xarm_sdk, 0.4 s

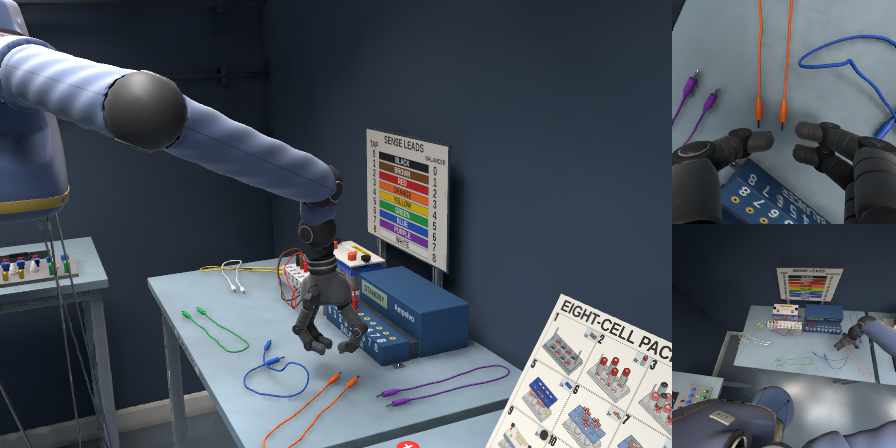R 629 -604 61, 8 -6 -99, -61 79 -10, 23, tips 0 -23 158, 15 22 160, -15 22 160. Base. Camera 89 -1854 690, 39 89 -25, 91 -41 -2
arm.set_servo_cartesian([629.3, -604.1, 60.9, -174.2, 1.5, -142.0])
arm.set_gripper_position(126)
arm.move_thumb(0.0, -23.2, 158.4)
arm.move_index(15.2, 21.9, 160.2)
arm.move_middle(-15.2, 21.6, 160.0)
base.move(0.0, 0.0, 0.0)

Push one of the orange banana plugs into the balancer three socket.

arm.set_servo_cartesian([615.1, -620.1, 37.6, -174.4, 2.0, -142.5])
arm.set_gripper_position(128)
arm.move_thumb(0.0, -23.9, 158.7)
arm.move_index(15.2, 22.3, 160.3)
arm.move_middle(-15.2, 22.3, 160.3)
